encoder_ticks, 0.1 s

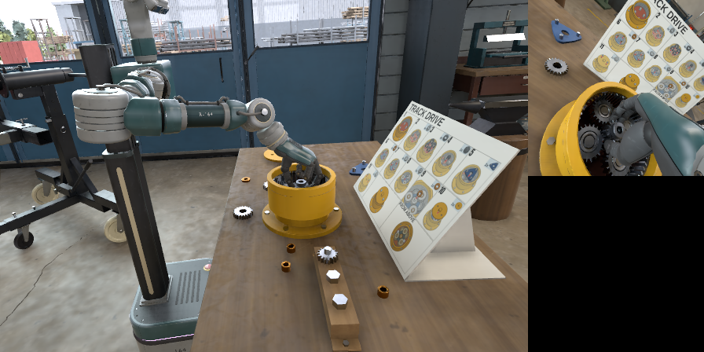R joints 69 94 -77 114 68 -50 36, 466 -421 92, -1 1 -100, 99 -13 -1, 29, tips 15 25 124, 24 68 125, 6 70 125, -10 43 56, -22 42 51. Torso joints 629. Base. Camera 294 -1157 453, 10 91 -40, 99 -13 -6
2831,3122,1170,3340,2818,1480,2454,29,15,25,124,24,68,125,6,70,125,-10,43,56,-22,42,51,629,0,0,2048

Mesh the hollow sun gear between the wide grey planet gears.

2831,3121,1171,3339,2817,1479,2455,14,16,48,117,22,57,122,6,57,120,-10,43,56,-21,41,51,629,0,0,2048
